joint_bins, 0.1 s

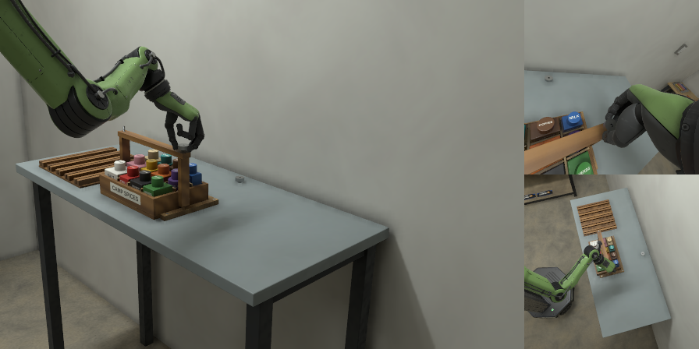R joints 8 34 98 -95 78, 463 -443 181, 4 4 -100, 21 -98 -3, 20, tips 15 28 124, 24 62 125, 6 63 125, -10 41 63. Torso joints 923. Base. Camera -808 -907 557, 93 19 -32, 21 -98 4

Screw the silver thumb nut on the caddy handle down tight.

137 125 118 114 149 14 128 128 128 128 128 128 128 128 128 128 128 128 128 128 128 128
